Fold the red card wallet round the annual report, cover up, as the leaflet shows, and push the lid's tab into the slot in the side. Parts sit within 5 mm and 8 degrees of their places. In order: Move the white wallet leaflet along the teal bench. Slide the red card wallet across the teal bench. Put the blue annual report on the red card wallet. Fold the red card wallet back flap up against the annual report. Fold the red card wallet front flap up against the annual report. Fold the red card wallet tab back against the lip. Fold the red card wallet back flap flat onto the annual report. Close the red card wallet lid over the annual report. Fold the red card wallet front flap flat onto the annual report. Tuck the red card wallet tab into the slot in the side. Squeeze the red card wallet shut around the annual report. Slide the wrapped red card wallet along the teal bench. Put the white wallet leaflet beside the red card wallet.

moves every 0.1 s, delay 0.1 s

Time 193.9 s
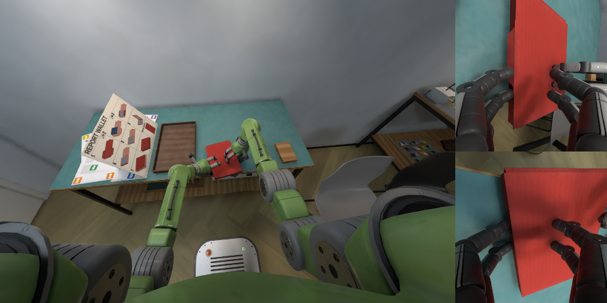C555 R508688369470595491409469472059t518462647i518537646m482538647r482462647e540617299 L480683356547569555570433524050t518533647i518468646m482466647r482533647e450626245 E495555

Rm500499500 L500501503491504494500m500507499
L500501504490507494500
Rt500502500r500501500 L501500503491511495500m500507499
L502500502494514496500
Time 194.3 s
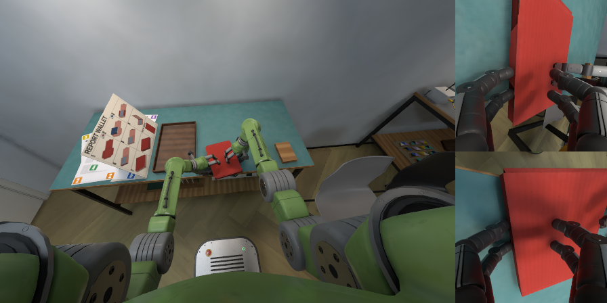C555 R508688369470595491409469472059t518462647i518537646m482537647r482462647e540617299 L479684357555570545566430528050t518533647i518467646m482466647r482533647e449624255 E495555

L503499501497515498500
L504498500499514499500
Ri500500501 L504499499500513500500
Rr500502500 L504500499500511500500m500505499
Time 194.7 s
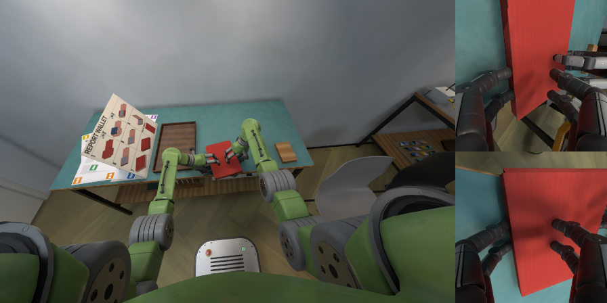C555 R508688369471595491409469472059t518462647i518537646m482537647r482462647e540617299 L480684357566571525569430518053t518533647i518464646m482468647r482533647e447622266 E495555

Rt500503500 L504500499500511499500i500504501
L504499499500510499500i500505501
L504500499500506499500i500507501m500503499
Ri500501501 Li500509500m500502499
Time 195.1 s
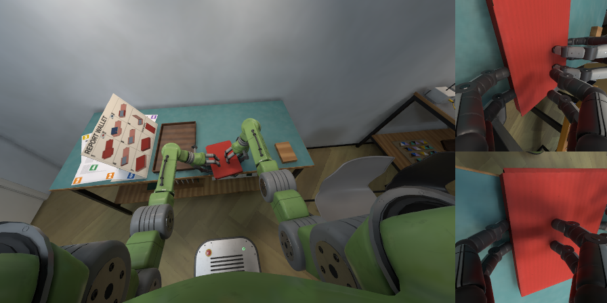C555 R508688369471595491409469472059t518462647i518536647m482537647r482462647e540617299 L481684356568571516571430508055t518533647i518462646m482469647r482533647e446621272 E495555

Rr500503500 L504500500i500510500
Rt500504500 Li500511500m500501499
Rt500504499i500502500 L502500500499497499500i500512500
Rt500505499r500503499 L501500500499493499500i500513500m500500499
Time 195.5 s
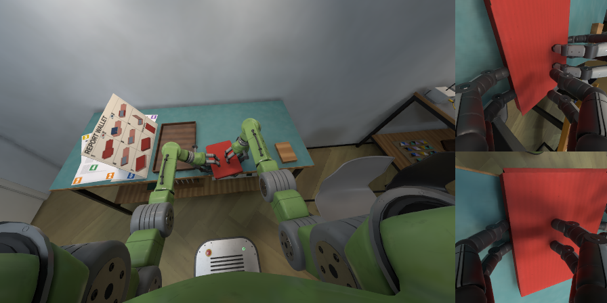C555 R509688369471595491409469472058t518462647i518536647m482537647r482462647e540617299 L481684356569571514571430507055t518533647i518462647m482470646r482533647e446621273 E495555

Ri500502500r500503499 L500501500499491498500i500513499m500499500
Rr500503499 L498500500498491498500i500512499m500499501
R501500500 L496498497498494499500i500511499m500498501
R504497501r500503500 L494497494499497499500
